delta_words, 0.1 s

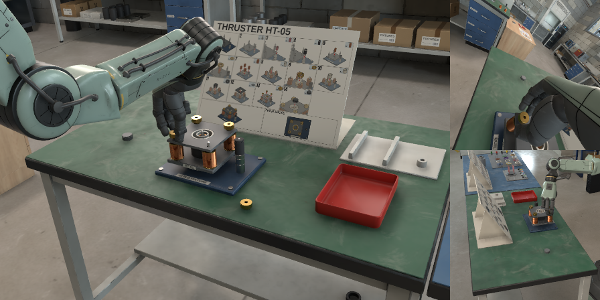R -140 455 949, 1 100 1, -54 0 84, 29, tips 20 32 148, 31 81 150, 8 80 150, -14 48 80. Base. Camera 565, -2 47 88, 100 5 0

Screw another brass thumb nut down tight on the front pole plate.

R up 1 away 1 tipnear 1 ccw 21 open 1t500500500i499500500m500500500r500500500 B500500500
